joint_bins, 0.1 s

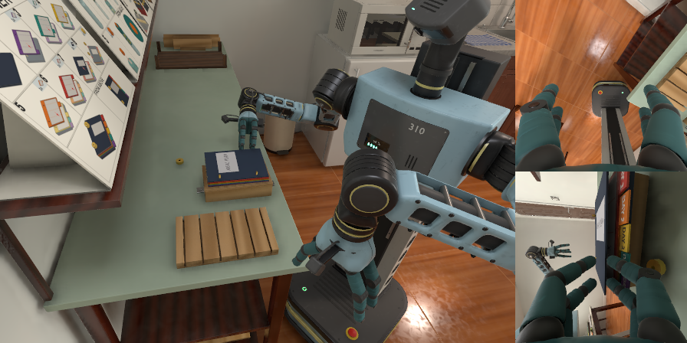R joints -44 17 64 118 -57 92 -80, 260 -388 892, 63 73 -26, -13 -24 -96, 14, tips 19 -14 131, 19 16 131, -19 15 131, -19 -14 131. L joints 99 30 -82 87 -83 103 -32, 500 114 982, 0 0 -100, 0 -100 0, 112, tips 19 66 131, 19 -66 131, -19 -66 131, -19 66 131. Torso joints 603. Base. Camera 816 231 1449, -55 -56 -62, -74 67 6

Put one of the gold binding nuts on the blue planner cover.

127 131 133 125 132 132 129 31 128 128 128 128 128 128 128 128 128 128 128 128 128 128 128 128 128 128 128 255 128 128 128 128 128 128 128 128 128 128 128 128 128 128 128 128
